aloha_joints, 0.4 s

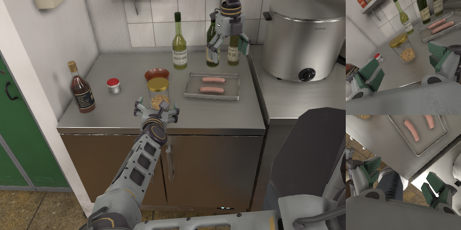R joints -31 132 22 110 120 -64 65, 519 -335 242, -1 0 -100, -53 -85 1, 106. L joints 63 29 -94 85 116 8 119, 670 -104 109, 56 -80 -21, -82 -52 -23, 112. Torso joints 357. Camera 135 457 703, 49 -59 -64, -80 -60 -7
[1.101, 0.500, -1.633, 1.490, 2.020, 0.142, 2.080, 1.00, -0.549, 2.306, 0.377, 1.927, 2.094, -1.125, 1.131, 0.95, 0.357]

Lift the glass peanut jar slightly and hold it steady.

[1.039, 0.342, -1.665, 1.365, 2.217, 0.417, 2.080, 1.00, -0.627, 2.331, 0.455, 1.868, 2.099, -1.141, 1.200, 0.95, 0.356]
